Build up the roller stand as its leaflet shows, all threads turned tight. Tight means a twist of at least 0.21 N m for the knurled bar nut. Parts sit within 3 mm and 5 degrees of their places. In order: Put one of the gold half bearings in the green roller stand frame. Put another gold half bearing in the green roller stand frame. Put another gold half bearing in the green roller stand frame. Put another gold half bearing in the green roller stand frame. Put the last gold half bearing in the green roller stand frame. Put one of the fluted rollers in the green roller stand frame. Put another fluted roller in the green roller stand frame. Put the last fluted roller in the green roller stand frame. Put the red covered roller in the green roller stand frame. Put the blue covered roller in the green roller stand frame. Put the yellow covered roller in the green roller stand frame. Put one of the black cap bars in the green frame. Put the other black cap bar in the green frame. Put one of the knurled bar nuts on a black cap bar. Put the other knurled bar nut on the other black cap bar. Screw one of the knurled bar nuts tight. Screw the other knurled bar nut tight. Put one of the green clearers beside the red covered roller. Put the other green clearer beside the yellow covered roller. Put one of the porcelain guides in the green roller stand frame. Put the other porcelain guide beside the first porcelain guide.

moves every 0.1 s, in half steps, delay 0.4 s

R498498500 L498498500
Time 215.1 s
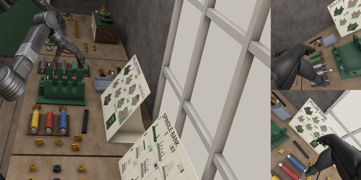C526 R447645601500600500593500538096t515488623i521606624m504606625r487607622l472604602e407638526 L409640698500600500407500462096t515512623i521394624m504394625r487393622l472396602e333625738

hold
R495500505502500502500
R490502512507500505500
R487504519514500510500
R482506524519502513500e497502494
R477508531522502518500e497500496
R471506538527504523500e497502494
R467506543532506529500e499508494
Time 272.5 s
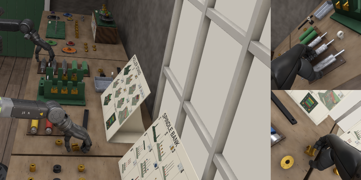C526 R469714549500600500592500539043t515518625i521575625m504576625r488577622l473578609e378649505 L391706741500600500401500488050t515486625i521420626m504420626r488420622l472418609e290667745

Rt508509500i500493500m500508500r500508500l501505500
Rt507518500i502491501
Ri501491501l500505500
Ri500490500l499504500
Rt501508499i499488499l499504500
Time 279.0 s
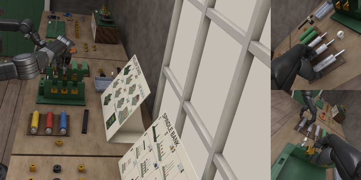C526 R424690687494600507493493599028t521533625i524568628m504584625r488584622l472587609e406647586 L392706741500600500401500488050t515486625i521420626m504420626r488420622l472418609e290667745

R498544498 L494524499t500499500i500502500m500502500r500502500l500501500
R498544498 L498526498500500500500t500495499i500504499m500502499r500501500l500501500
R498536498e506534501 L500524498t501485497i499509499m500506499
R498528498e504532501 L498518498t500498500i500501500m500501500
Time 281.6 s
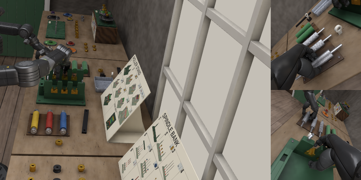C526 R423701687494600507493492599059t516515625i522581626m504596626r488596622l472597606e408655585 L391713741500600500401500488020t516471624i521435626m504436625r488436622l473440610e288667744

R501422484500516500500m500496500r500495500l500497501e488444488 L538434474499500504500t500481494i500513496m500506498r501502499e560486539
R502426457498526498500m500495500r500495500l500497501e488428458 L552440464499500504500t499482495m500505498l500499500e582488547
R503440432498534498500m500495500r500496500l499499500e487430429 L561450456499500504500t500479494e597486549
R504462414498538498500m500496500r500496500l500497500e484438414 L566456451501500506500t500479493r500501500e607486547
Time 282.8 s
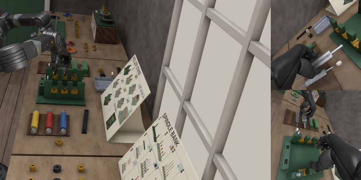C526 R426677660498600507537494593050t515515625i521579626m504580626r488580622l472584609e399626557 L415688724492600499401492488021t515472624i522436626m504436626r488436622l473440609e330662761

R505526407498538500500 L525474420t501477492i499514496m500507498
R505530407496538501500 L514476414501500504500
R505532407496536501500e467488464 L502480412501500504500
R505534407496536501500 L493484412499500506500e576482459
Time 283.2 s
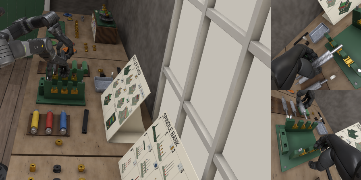C526 R428681639500600505560496580050t515515625i521579626m504580626r488580622l472582609e390619543 L425683710489599498401489488021t515472624i521436626m504436625r487436622l473440609e357664759

R503536410496538501500e480512457 L486490413499500506500t500479493e560468460
R504538412496538501500e491530451 L477496413499500504500e550460462
R506542413498536500500 L474508419499500504500t500481494i499513496e540464466
R505544420498536500500e496538456 L475520432499500504500m501506497e527464472
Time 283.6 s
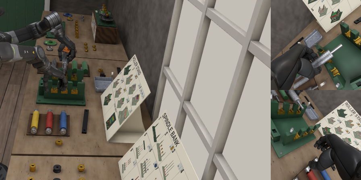C526 R429688620501600503580497560050t515515625i521579626m504580626r488580622l472582609e382615533 L429679692485599498402485488021t515472624i521435626m504436626r487436622l473440609e378664751

R502544436498530502500e505546462 L478528451499500504500i500513496e517476483
R501542461498520502500e512538479 L487528476e509492492
R501528482498510500500 L495520493
L498508500
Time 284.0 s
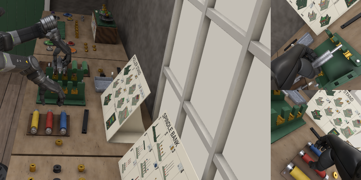C526 R431696601501600502593499537050t515515625i521579626m504580626r488580622l472582609e378619523 L426680674481598498403481488021t515472624i521435626m504436626r487436622l473440609e389657743

R498500500
hold
L498494498
L498500498502502502500t500480494m500506498
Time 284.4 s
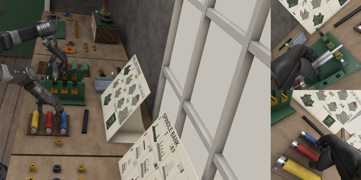C526 R432705592500600501598500522050t515515625i521579626m504580626r488580622l472582609e380627518 L423687668479598497403479488021t515472624i521436626m504436625r487436622l473440609e391655741

L498512500504504501500
R498498498 L498526500
L498538500
L498542500
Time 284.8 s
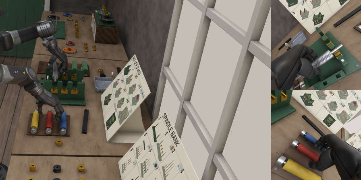C526 R432705592500600500598500521050t515515625i521579626m504580626r488580622l472582609e380627518 L423687668479598497403479488021t515472624i521436626m504436625r487436622l473440609e391655741

L498538500
L498530498500500500500
L498520498
L498512498t499481494r500502500
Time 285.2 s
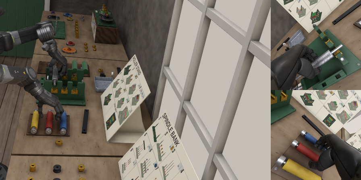C526 R432706592500600500598500522050t515515625i521579626m504580626r488580622l472582609e380627518 L423693668479598499403479489021t515472624i521436626m504436626r487436622l473440609e391658741

hold
hold
Lr501504499
hold
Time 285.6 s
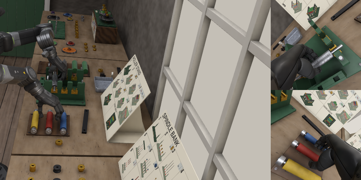C526 R432705592500600500598500522050t515515625i521579626m504580626r488580622l472582609e380627518 L423701668478598499403478489021t515472624i521436626m504436626r487436622l473440609e391661742

L498500498t500490497i499506498m500503499r500502499
Lt500499500i500500501m500500501r499500500
Lt500501500i500499500m500499500r500498500l500499500
Lt500501500i500498500m500498500r500498500l500498500
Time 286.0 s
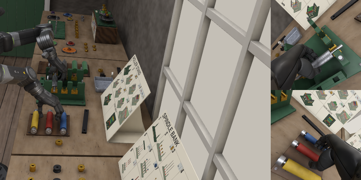C526 R432705592500600500598500522050t515515625i521579626m504580626r488580622l472582609e380627518 L423702668479598499403479489021t515472624i521436626m504436626r488436622l473440609e391662742

L498498500t500502499i500498499m500497499r500497500l500497500
Lt500502500i500497500m500497500r500497500l500497500
Lt500506500i500493500m500494500r500493500l500489500
Lt500504501i500495500l500489500
Lt500502500i500497499r500497499
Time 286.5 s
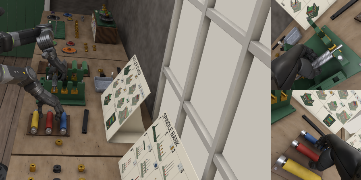C526 R432706592500600500598500522050t515515625i521579626m504580626r488580622l472582609e380627518 L423702668479598499403479489025t515474625i521434626m504434626r487434622l473439609e391662742

hold
L500490498
L502478500l500499501
L502462500
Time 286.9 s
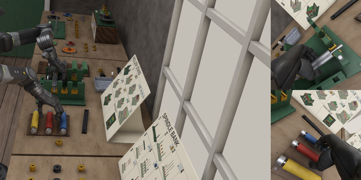C526 R432706592500600500598500522050t515515625i521579626m504580626r488580622l472582609e380627518 L423702668479598499403479489035t515479624i521428626m504429626r487428622l473429609e391662742

L502448500i500501500
L497432507500500498500e497468496
L494420520501500496500e485466509
L486422545501500494500e462474526
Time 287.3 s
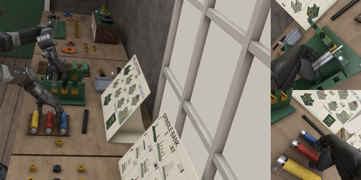C526 R432705592500600500598500522050t515515625i521579626m504580626r488580622l472582609e380627518 L423700668478598499403479489036t515479624i521428625m504428626r487428621l473426609e391661742

L481436573501500494500
L477460592501500494500
L475480603501500494500
L473496605501500494500
